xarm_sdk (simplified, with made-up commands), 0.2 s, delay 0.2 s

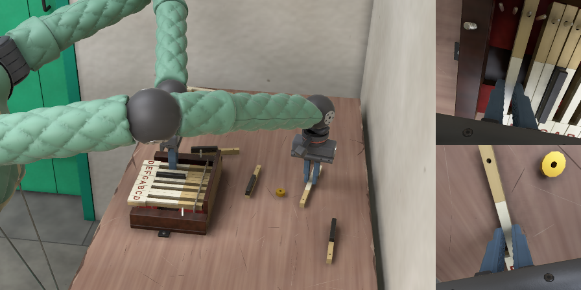R 956 171 25, 0 0 -100, -98 20 0, 11. L 582 149 51, 0 0 -100, -1 -100 0, 12. Base. Camera 892 -1284 1024, -11 84 -53, 99 13 1
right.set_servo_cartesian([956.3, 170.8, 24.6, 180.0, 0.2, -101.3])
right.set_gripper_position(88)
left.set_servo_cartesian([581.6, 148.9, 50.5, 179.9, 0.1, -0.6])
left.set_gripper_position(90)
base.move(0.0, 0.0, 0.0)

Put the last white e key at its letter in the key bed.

right.set_servo_cartesian([956.0, 170.8, 28.3, 179.9, 0.3, -101.3])
right.set_gripper_position(52)
left.set_servo_cartesian([581.9, 148.7, 48.3, 179.9, 0.1, -0.6])
left.set_gripper_position(50)
base.move(0.0, -0.1, 0.0)
